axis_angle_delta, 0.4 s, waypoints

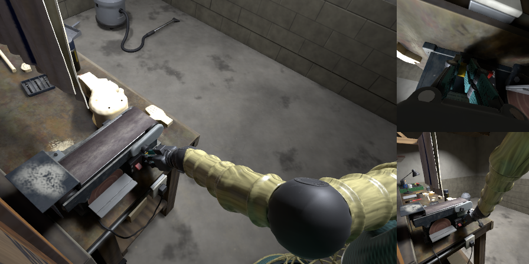R 749 -536 962, 51 -50 -70, 71 71 1, 19. Camera 769 1 1839, -20 -58 -79, -98 15 14

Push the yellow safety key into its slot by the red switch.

position: 0.0 0.0 -1.3; rotation: 0.75 0.66 -0.03 0.3; gripper: 0.0
